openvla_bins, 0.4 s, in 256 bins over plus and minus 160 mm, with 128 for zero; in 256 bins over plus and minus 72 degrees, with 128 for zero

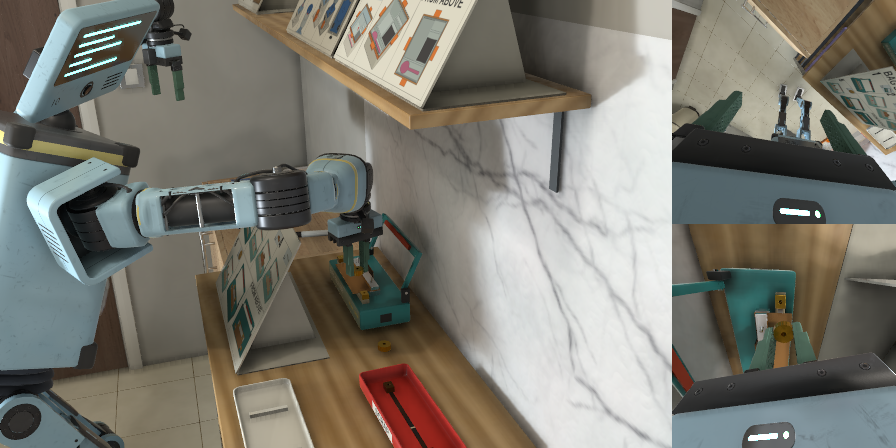R 46 97 1551, 5 92 38, -87 23 -44, 25. L -424 -331 1781, 5 92 38, 67 25 -70, 110. Base. Camera 799, -5 -92 -38

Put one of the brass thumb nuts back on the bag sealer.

119 103 192 128 128 128 1 128 128 128 128 128 128 255 128 128 128
